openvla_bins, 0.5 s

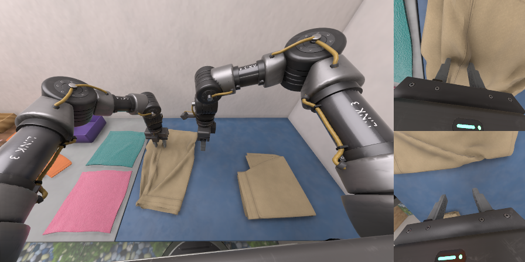R 30 51 597, 0 70 72, 10 -71 70, 60. L -206 80 747, -1 70 72, 100 3 -2, 40. Base. Camera 626, 0 -70 -72

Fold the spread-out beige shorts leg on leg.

128 128 128 128 128 128 140 128 131 130 128 128 128 93 128 128 128
